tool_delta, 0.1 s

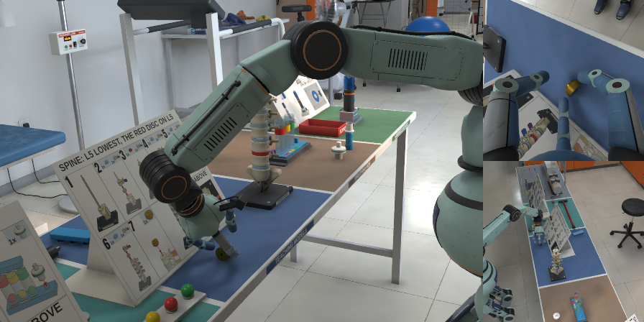R -61 549 1089, 36 78 50, -45 62 -64, 49, tips 0 -32 147, 28 17 147, -29 17 147. Base. Camera 590, -2 32 95, 100 5 0

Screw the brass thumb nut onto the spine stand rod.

R500506507500500500498t500503500i497498500m502499500
